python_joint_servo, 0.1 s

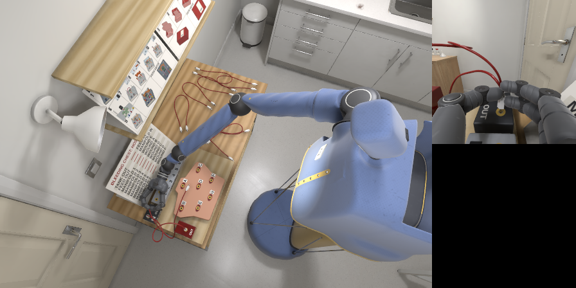R joints 56 8 -96 57 -2 36 147, 821 349 921, 0 99 -16, 100 -1 -4, 0, tips 0 -13 159, 15 3 160, -15 11 161. Torso joints 916. Base. Camera 389 439 2438, 14 -35 -93, -93 -37 0
arm.servo_j([0.986, 0.139, -1.675, 0.998, -0.033, 0.622, 2.560])
arm.gripper.move(0.000)
arm.move_thumb(0.000, -0.013, 0.159)
arm.move_index(0.015, 0.003, 0.160)
arm.move_middle(-0.015, 0.011, 0.161)
torso.move(0.916)
base.move(0.000, 0.000, 0.000)

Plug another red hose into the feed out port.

arm.servo_j([0.976, 0.143, -1.675, 0.995, -0.032, 0.628, 2.553])
arm.move_thumb(0.000, -0.001, 0.151)
arm.move_index(0.015, -0.006, 0.155)
arm.move_middle(-0.015, 0.000, 0.155)
